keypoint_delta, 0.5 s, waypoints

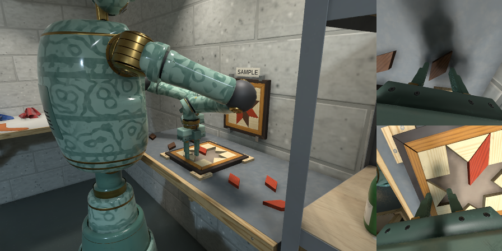R 7 378 921, 1 100 1, 82 -1 58, 37. L 19 391 1195, 0 100 -1, 87 1 50, 50. Base. Camera 1275, -1 26 96, 100 2 0

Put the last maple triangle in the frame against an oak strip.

R497502498505501503497501498 L500504500500499500500499500 B500500500
